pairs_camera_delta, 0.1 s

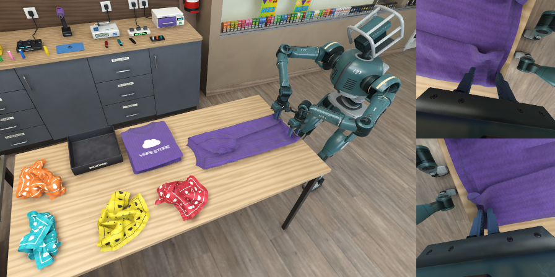R 459 -144 1691, -6 69 72, -90 27 -34, 9. L 528 -33 1563, -7 69 72, 90 -26 34, 46. Base. Camera 1102, 6 -69 -72

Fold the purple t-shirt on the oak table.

R: position x=-1 y=+2 z=+2 rotation rx=+0.1 ry=+0.0 rz=+0.1 grip=-2 | L: position x=+2 y=-3 z=-3 rotation rx=+0.0 ry=+0.1 rz=-0.1 | base forward=+0 left=+0 turn_left=+0.0
